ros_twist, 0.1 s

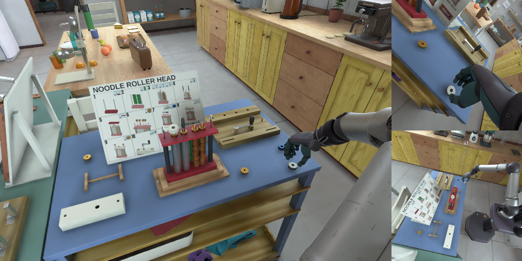R 485 -397 44, -2 0 -100, 97 26 -2, 29, tips 15 25 124, 21 69 125, 4 68 125, -13 68 122, -28 70 110. Base. Camera 42 121 645, 75 -25 -61, -34 -94 -3

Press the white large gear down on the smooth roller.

twist: {linear: {x: -0.006, y: 0.140, z: 0.138}, angular: {x: 0.00, y: 0.00, z: 0.00}}
gripper: {position: 0.012}
thumb: {thumb_x: 0.000, thumb_y: 0.029, thumb_z: 0.001}
index: {index_x: 0.000, index_y: -0.012, index_z: 0.001}
middle: {middle_x: 0.000, middle_y: -0.012, middle_z: 0.001}
ring: {ring_x: 0.000, ring_y: -0.016, ring_z: -0.004}
little: {little_x: -0.001, little_y: -0.015, little_z: 0.001}
cmd_vel: {linear: {x: 0.000, y: 0.000}, angular: {z: 0.00}}
